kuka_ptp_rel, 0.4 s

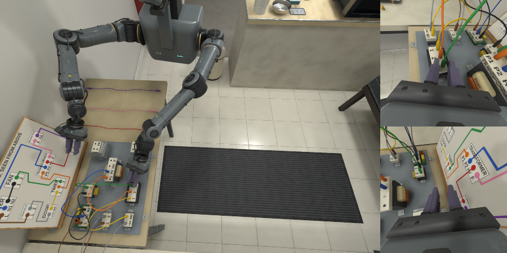R joints 115 37 -118 78 -51 -16 -56, 756 -311 158, 74 -13 -66, 1 -98 21, 23. L joints 97 -3 -122 43 -27 -12 -47, 834 -18 69, 83 -19 -52, -22 -98 0, 23. Torso joints 287. Base. Camera 922 292 986, -43 -9 -90, -19 98 -1

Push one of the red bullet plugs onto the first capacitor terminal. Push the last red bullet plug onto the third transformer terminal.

R: PTP_REL {A1 -0.02, A2 -0.02, A3 0.01, A4 0.04, A5 -0.01, A6 -0.03, A7 0.06}
L: PTP_REL {A1 4.11, A2 4.31, A3 1.43, A4 10.10, A5 -2.35, A6 -3.77, A7 2.06}
